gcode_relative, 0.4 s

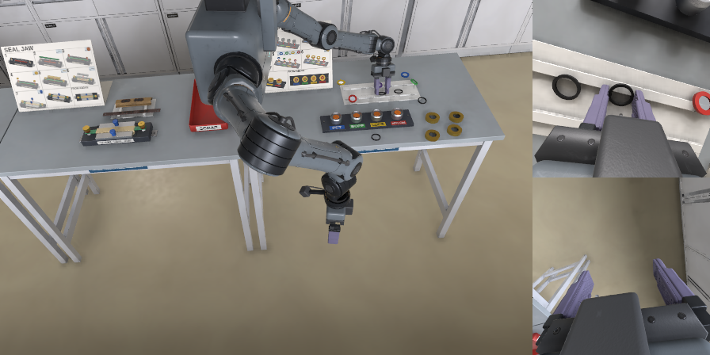R 322 -382 234, 0 0 -100, 0 -100 0, 94. L 524 503 24, 7 -37 -93, -96 -26 3, 38. Base. Camera 283 -1056 1265, -14 62 -77, 99 14 -6

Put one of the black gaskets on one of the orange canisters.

T2 G91 G1 X-7.4 Y-13.4 Z23.4 A2.7 B0.4 C0.0 S32.1
